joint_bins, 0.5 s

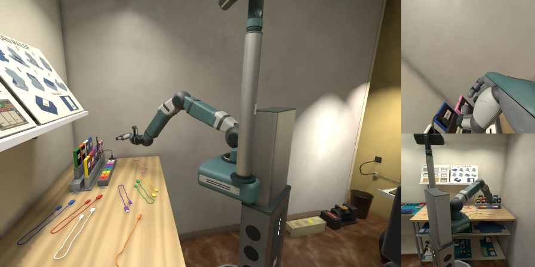R joints -9 58 82 -44 87, 844 153 203, 69 71 -11, 72 -70 -2, 12, tips 18 28 106, 18 66 108, 7 44 74. Torso joints 650. Base. Camera -344 781 501, 61 -77 -20, -78 -62 3

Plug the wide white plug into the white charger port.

135 112 160 112 128 32 128 128 128 128 128 128 128 128 128 128 128 128 128
